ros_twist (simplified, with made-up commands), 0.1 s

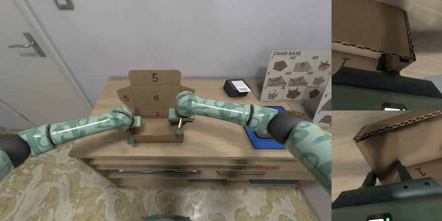R 546 -61 47, 29 7 -95, -1 100 8, 52. L 550 168 27, 49 0 -87, -1 100 -1, 9. Base. Head 0 48. Camera 163 0 565, 67 0 -74, 0 -100 0

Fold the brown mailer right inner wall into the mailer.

right_twist: {linear: {x: 0.023, y: -0.039, z: -0.015}, angular: {x: -0.08, y: -0.61, z: -0.06}}
right_gripper: {position: 0.036}
left_twist: {linear: {x: 0.000, y: 0.000, z: 0.000}, angular: {x: 0.00, y: 0.00, z: 0.00}}
left_gripper: {position: 0.000}
cmd_vel: {linear: {x: 0.000, y: 0.000}, angular: {z: 0.00}}
head: {pan: 0.00, tilt: 0.00}
